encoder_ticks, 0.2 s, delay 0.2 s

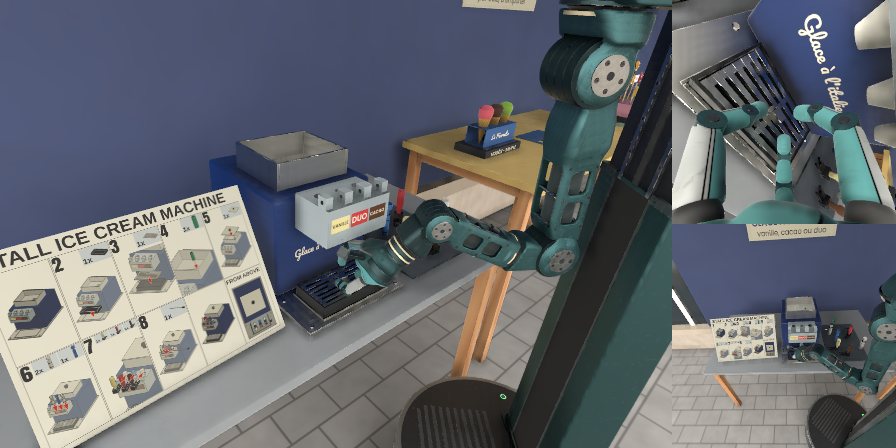R joints -14 -13 127 -3 -72 103, 436 -17 795, 55 -55 -63, -38 -83 40, 40, tips 0 -31 152, 19 11 151, -27 16 152. Torso joints 600. Base. Camera 432 731 1312, 4 -88 -47, -100 -8 5
1887,1897,3494,2013,1233,3217,40,0,-31,152,19,11,151,-27,16,152,600,0,0,2048

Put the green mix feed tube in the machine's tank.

1826,1875,3541,1983,1124,3125,41,0,-29,153,26,15,152,-25,15,152,600,0,0,2048
